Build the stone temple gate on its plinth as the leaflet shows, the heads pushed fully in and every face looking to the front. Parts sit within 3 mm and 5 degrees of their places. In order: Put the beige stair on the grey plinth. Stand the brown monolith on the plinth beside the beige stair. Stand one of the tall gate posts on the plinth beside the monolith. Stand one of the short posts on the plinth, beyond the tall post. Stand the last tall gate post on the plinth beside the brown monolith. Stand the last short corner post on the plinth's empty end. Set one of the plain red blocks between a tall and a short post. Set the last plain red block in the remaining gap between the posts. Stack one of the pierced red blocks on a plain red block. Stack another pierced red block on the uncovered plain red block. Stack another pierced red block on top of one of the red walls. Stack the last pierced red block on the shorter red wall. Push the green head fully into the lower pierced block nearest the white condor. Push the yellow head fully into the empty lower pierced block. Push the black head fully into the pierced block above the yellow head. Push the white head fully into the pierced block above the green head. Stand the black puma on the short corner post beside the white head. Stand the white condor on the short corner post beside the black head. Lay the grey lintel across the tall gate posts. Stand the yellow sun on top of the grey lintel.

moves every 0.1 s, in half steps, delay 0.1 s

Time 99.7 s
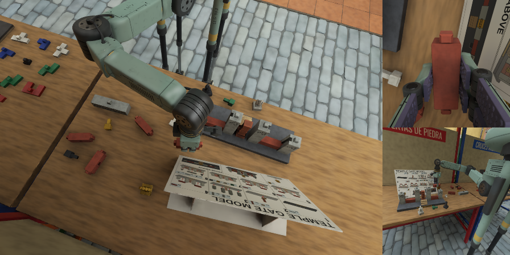C569 R507658297499600500493500400028e438611357

R629460516500514498500
R629460516500514498500
R629460516500512498500
R627460514498512500500
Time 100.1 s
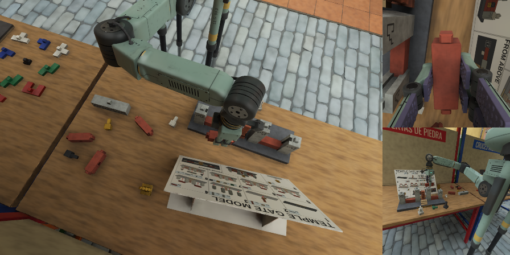C569 R537649301500600501482501402028e461604346

R625462514498514500500
R625462514498514500500
R627462516500514498500
R621466515500512498500
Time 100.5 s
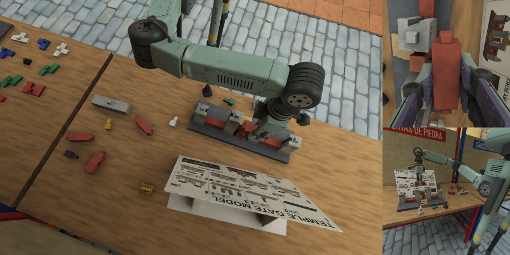C569 R563641304500600501472501404028e484598343

R609476513498512500500
R584500509498508500500
R556524507498506500500
R526536502
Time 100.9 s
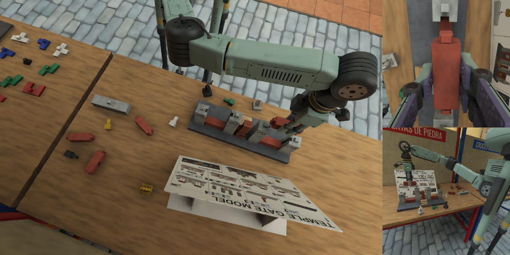C569 R581640306499600500466500406028e501598343

R508532499
R500520500
R498508500
hold
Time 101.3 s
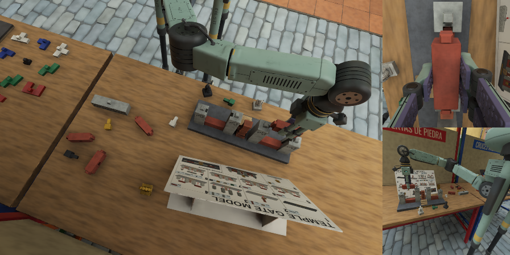C569 R582645306500600500466500406028e501600342

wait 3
R500502498
R501506496
R500508498
R500508500
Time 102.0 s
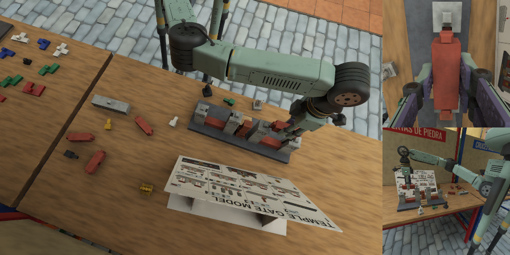C569 R582646305500600500466500406028e501601342

R500510500
R500510500
R500510500
R498510500
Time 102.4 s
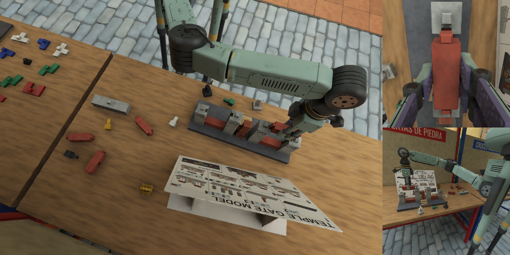C569 R582648305500600500466500406028e501602342

R498510500
R498510500
R500510502
R500510502
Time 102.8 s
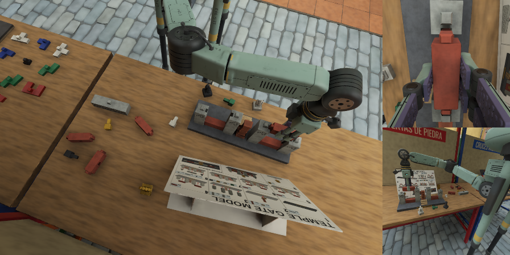C569 R582650305500600500466500406028e501603342

R498510500
R498510500
R500510500
R500508500
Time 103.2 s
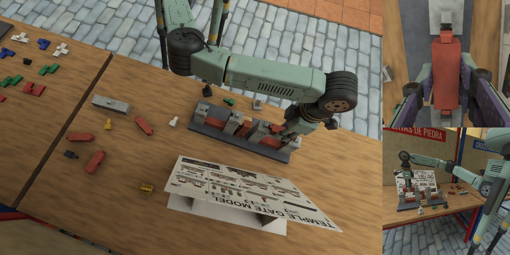C569 R582653306500600500466500406028e500604341

R500510500
R500510500
R500510500
R500508500
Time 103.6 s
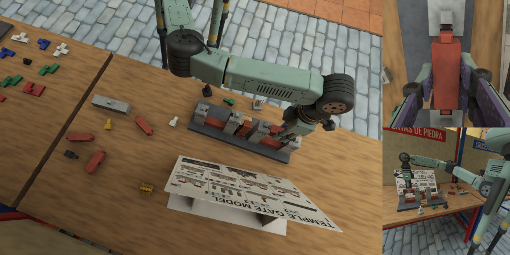C569 R582655305500600500466500406028e500605341

hold
hold
hold
R500504500
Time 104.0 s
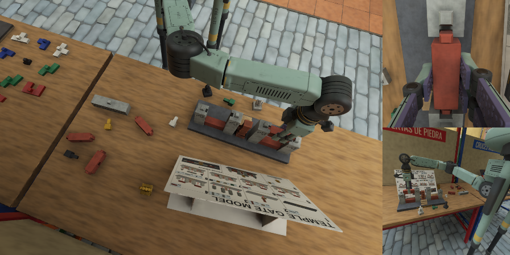C569 R582656305500600500466500406028e499605341

R502510500
R502522500
R502528500
R500536500
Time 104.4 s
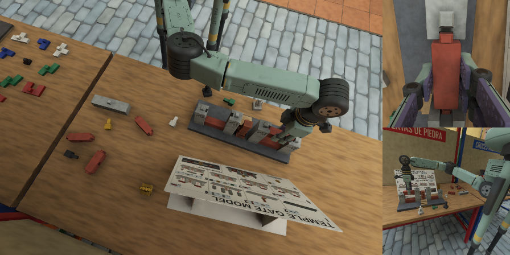C569 R582659305500600500466500406028e499606340

R500538500
R500538500
R500534500
R500526500
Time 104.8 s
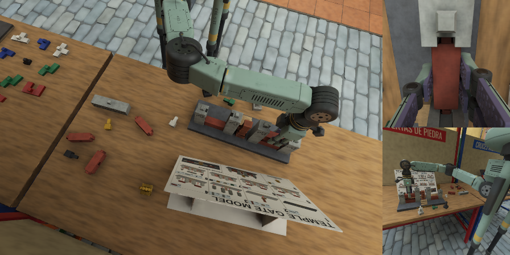C569 R582667305500600500466500406028e499610340

R500518500
R500510500
R500506500
hold
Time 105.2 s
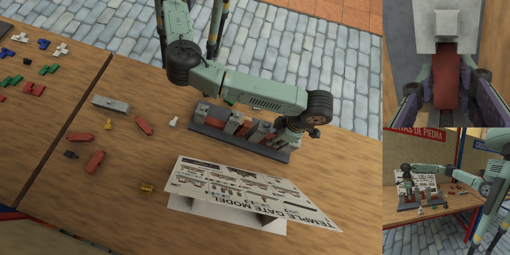C569 R582671306500600500466500406028e498612339

hold
R500502500500500500513
hold
hold
hold
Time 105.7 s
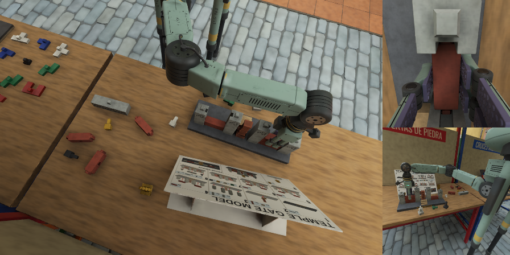C569 R582671306500600500466500406032e498612339

hold
hold
R500492500
R500480500
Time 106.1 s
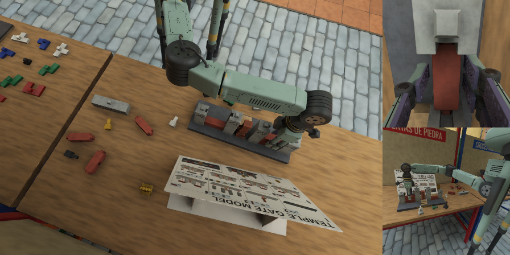C569 R582671306500600500466500406041e498612339

R500458500
R500434500
R500416500
R500408500
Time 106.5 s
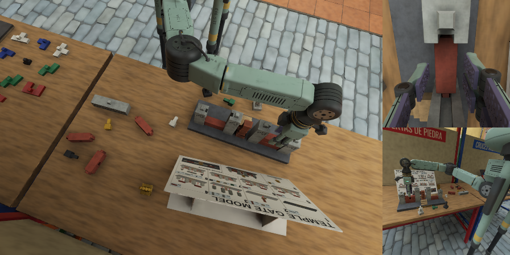C569 R582661305500600500466500406041e499609340

R494414501500502500500
R480420501500506500500e493468509
R452438498500514500500
R417462497500524500500
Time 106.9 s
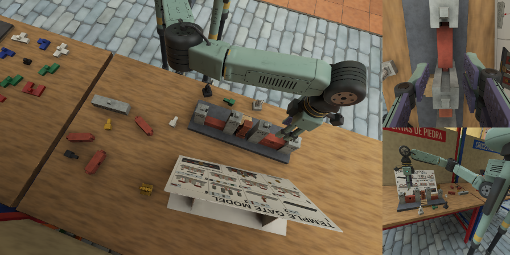C569 R579643306501600500463500407041e499600342

R391482495500530500500
R375492496502536500500
R369498495502538500503
R365500495502538500500
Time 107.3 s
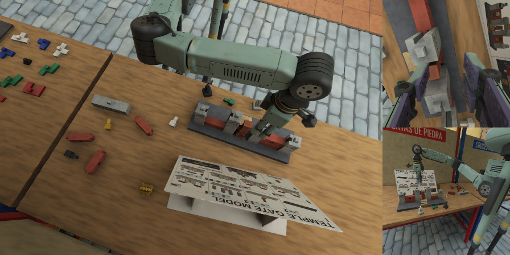C569 R553639305501600499440500420041e473596345

R365500497502538500500
R363500496502540502500
R367500495502538502500
R365504495502538500500
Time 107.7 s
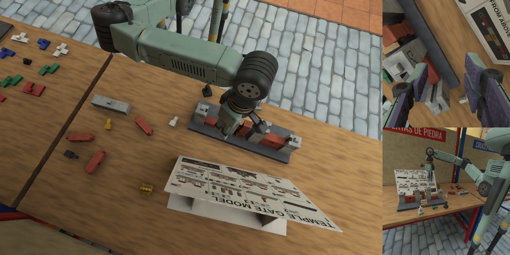C569 R525639304500600499421500439044e451595353

R370512491502538500500
R371524486502538500500e422520546
R373536482502538502503
R376546478502538502500
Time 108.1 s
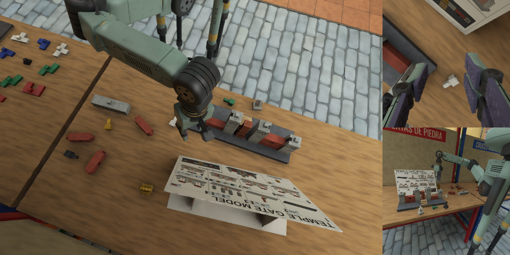C569 R502642302501600500409501459044e438597361

R376550476500538502500
R378550475500538500500
R376550474500540500500
R378550475500538502500
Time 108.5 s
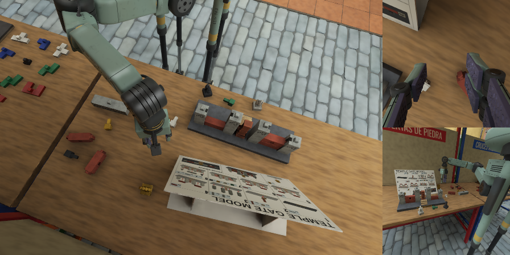C569 R476653297501600500401501486047e426602370

R380550477500538502500
R380548477500538502503
R376550476500538502500
R380550475498538500500
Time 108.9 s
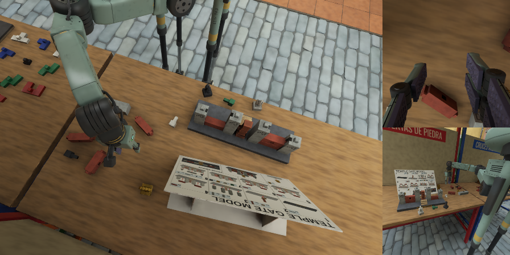C569 R451663292500600501401500514049e420608376

R380548475498538500500
R388544478500534502500
R404540481500530502500
R435528486498520502500
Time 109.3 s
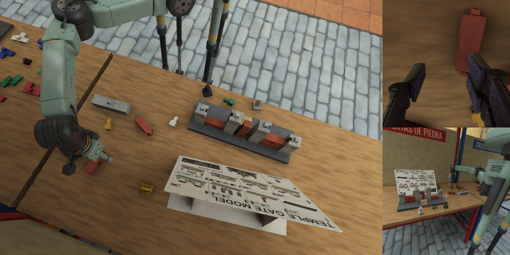C569 R425674287501600501409501541050e417615377

R463516492498512502500
R485504496
hold
hold
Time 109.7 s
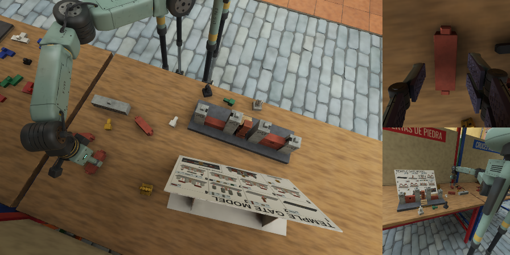C569 R420676286501600500411501546050e417616377

R500500500
R500504500
R500510498
R502522498500502500500
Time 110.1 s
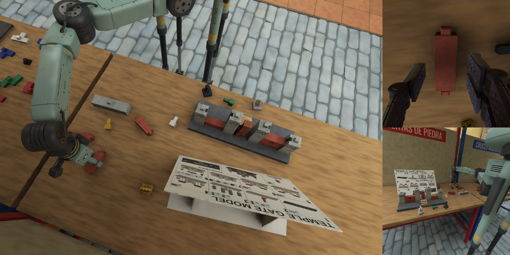C569 R420677286500600500411500546050e417616377

R502534498
R500536500
R500530500
R500518500
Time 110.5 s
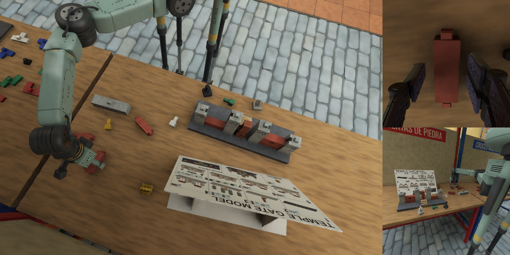C569 R420683286500600500411500546050e417619376

hold
hold
R500500500500500500470
hold
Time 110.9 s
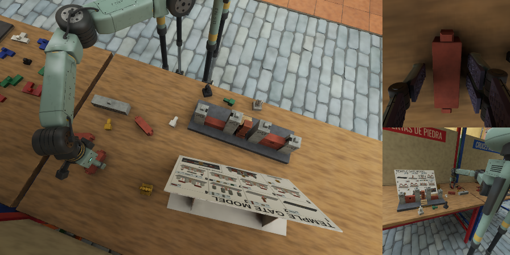C569 R420684286500600500411500546049e417620376

hold
hold
hold
hold
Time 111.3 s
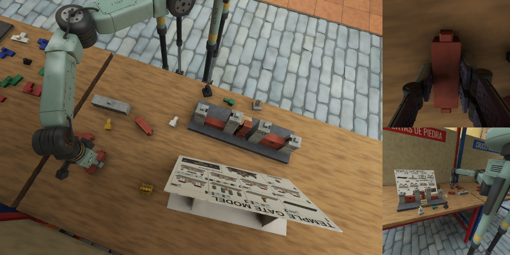C569 R420684286500600500411500546028e417620376

hold
hold
hold
hold
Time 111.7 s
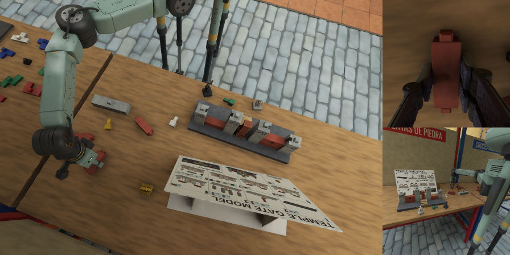C569 R420684286500600500411500546028e417620376

R515490504500492500500
R535480512500484500500
R559462522500472500500
R578448529502462500490
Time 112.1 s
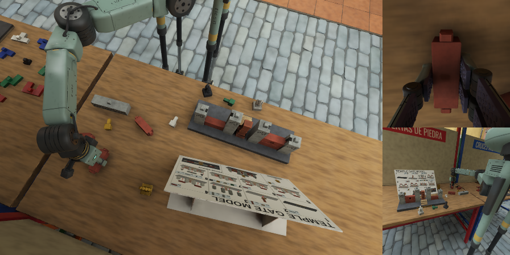C569 R425682288500600499408500539028e417619377

R596438533502456500500
R604436537500452500500
R606436537500450498500e504474503
R607434537502448498500e509476495
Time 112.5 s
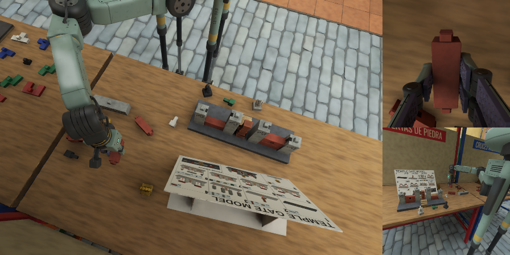C569 R444670295499600499400499508028e416612380

R607434537502450498500
R609434538502450498500
R607436537500450498500
R611442538500448498500
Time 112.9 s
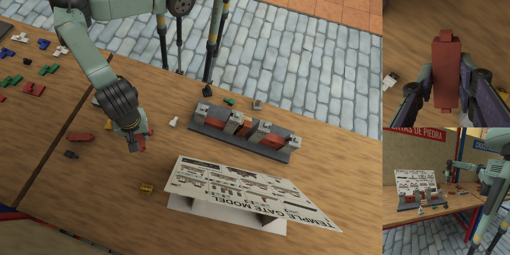C569 R469655303500600499405500468027e419605378

R613454540502448500500
R617466541502448500500
R619478541500450500500
R621486541500450498500
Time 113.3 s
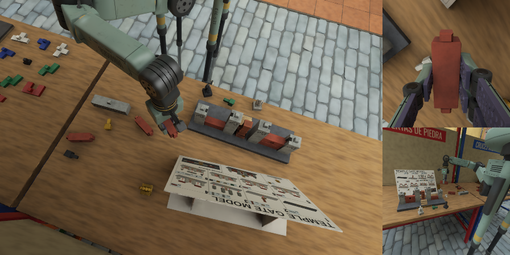C569 R490648310499600500420499440027e424601373

R623492544500450498500
R621492541500452498500
R617492541500452498500
R606492537502456500500
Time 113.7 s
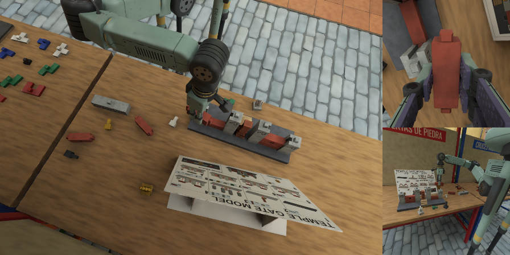C569 R518646320500600500450500414027e438599360

R580494529500466500500
R552494518500478498500
R525496510500490498500
hold
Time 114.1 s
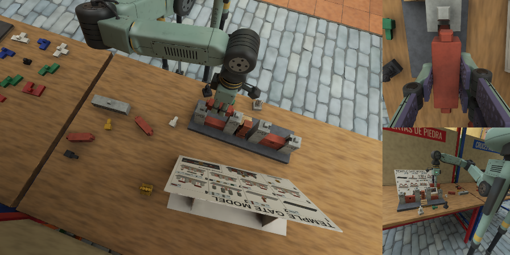C569 R530645325500600500466500406027e446598355

hold
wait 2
R500500500
R498502500
R496506499
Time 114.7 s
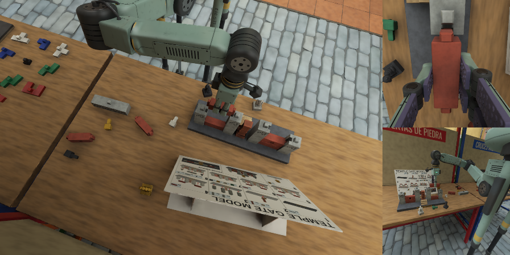C569 R530645325500600500466500406027e446598355

R496508499
R498510500
R500510500
R500510500
